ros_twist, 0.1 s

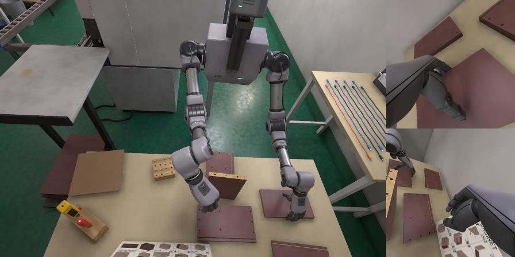R 705 -58 1094, 2 3 -100, 58 82 3, 16, tips 15 31 125, 22 62 125, 5 62 125, -12 63 121, -32 64 110. L 587 387 789, -20 -3 -98, -97 -15 20, 96, tips 15 12 123, 26 -107 124, 5 -108 125, -16 -108 122, -40 -102 103. Base. Camera 956 -107 1855, -61 -5 -79, -13 99 3

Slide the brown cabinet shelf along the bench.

right_twist: {linear: {x: 0.000, y: 0.000, z: 0.000}, angular: {x: 0.00, y: 0.00, z: 0.00}}
right_gripper: {position: 0.016}
right_thumb: {thumb_x: 0.000, thumb_y: 0.000, thumb_z: 0.000}
right_index: {index_x: 0.000, index_y: 0.000, index_z: 0.000}
right_middle: {middle_x: 0.000, middle_y: 0.000, middle_z: 0.000}
right_ring: {ring_x: 0.000, ring_y: 0.000, ring_z: 0.000}
right_little: {little_x: 0.000, little_y: 0.000, little_z: 0.000}
left_twist: {linear: {x: -0.179, y: -0.024, z: 0.002}, angular: {x: 0.03, y: 0.02, z: -0.03}}
left_gripper: {position: 0.096}
left_thumb: {thumb_x: 0.000, thumb_y: 0.000, thumb_z: 0.000}
left_index: {index_x: 0.000, index_y: 0.013, index_z: 0.004}
left_middle: {middle_x: 0.000, middle_y: 0.000, middle_z: 0.000}
left_ring: {ring_x: 0.000, ring_y: 0.000, ring_z: 0.000}
left_little: {little_x: 0.000, little_y: 0.000, little_z: 0.000}
cmd_vel: {linear: {x: 0.000, y: 0.000}, angular: {z: 0.00}}
